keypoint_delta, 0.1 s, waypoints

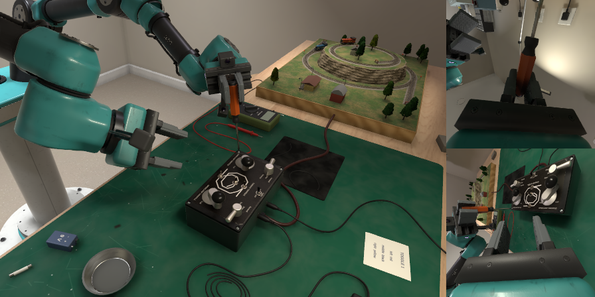R -73 316 418, 81 50 30, -13 66 -74, 44. L 31 260 540, 13 1 -99, 98 -14 13, 17. Camera 465, 3 60 80, 100 -4 0

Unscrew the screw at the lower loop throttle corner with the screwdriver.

R500500500499500500500500499 L512500502461502493494498501
